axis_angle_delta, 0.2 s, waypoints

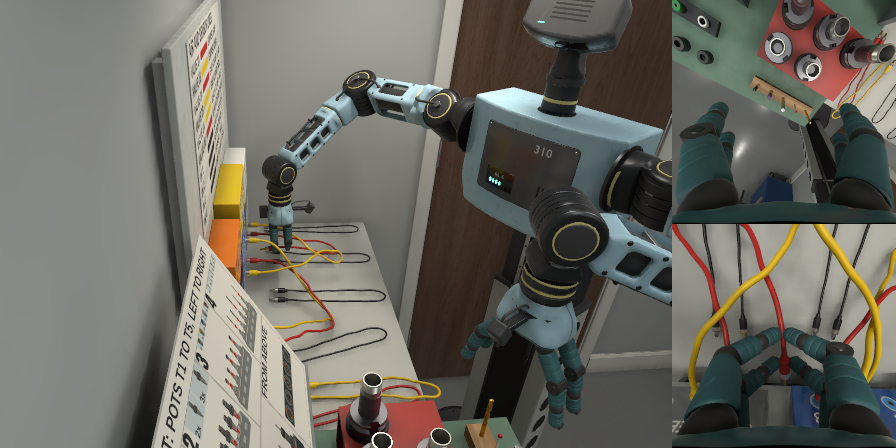R 350 -511 912, -1 1 -100, 44 90 0, 1, tips 19 -10 130, 19 7 129, -19 12 130, -19 -12 130. L 471 270 1175, 0 0 -100, 0 -100 0, 112, tips 19 66 131, 19 -66 131, -19 -66 131, -19 66 131. Base. Camera 952 484 1646, -54 -68 -49, -80 60 5

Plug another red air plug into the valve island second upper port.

right position: 0.3 0.3 5.1; rotation: 0.03 0.04 -1.00 1.0; gripper: 0.0; thumb: 0.0 1.3 -0.6; index: 0.0 -1.8 -1.0; middle: 0.0 -2.0 -1.0; ring: 0.0 1.9 -1.0
left position: 0.0 0.0 0.0
